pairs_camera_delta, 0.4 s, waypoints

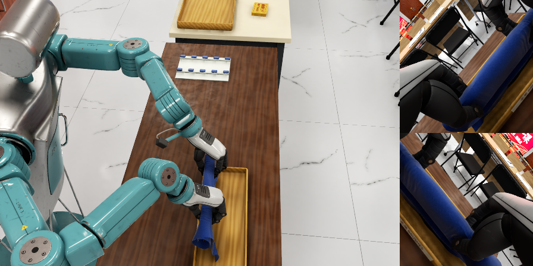R 18 209 1092, 2 73 69, 99 -11 9, 7, tips 19 34 124, 21 57 126, 5 55 125. L 30 105 1200, 1 73 69, -95 -21 23, 7, tips 21 -31 124, 22 -56 126, 5 -51 125. Base. Camera 991, -2 -73 -69

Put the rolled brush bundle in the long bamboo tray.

R: position x=+21 y=+26 z=+21 rotation rx=+0.1 ry=-0.1 rz=-0.1 grip=-7 thumb thumb_x=+0 thumb_y=+32 thumb_z=-15 index index_x=-2 index_y=-23 index_z=-11 middle middle_x=-1 middle_y=-10 middle_z=-5 | L: position x=+22 y=+26 z=+21 rotation rx=-0.1 ry=+0.2 rz=+0.0 grip=-7 thumb thumb_x=-1 thumb_y=-34 thumb_z=-14 index index_x=-3 index_y=+23 index_z=-11 middle middle_x=+0 middle_y=+10 middle_z=-5 | base forward=+0 left=+0 turn_left=+0.0
